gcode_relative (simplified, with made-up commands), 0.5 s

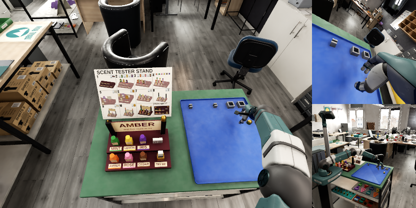R 454 664 61, -1 -1 -100, 53 85 -1, 39, tips 15 20 124, 21 73 125, 4 73 126. Base. Head 87 53. Camera -56 248 776, 3 60 -80, 100 -5 0

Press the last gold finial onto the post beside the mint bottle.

G91 G1 X-1.5 Y-0.5 Z1.2 A-0.1 B-0.3 C-0.2 S39.0
M100 (base) 16.9 0.0 0.1
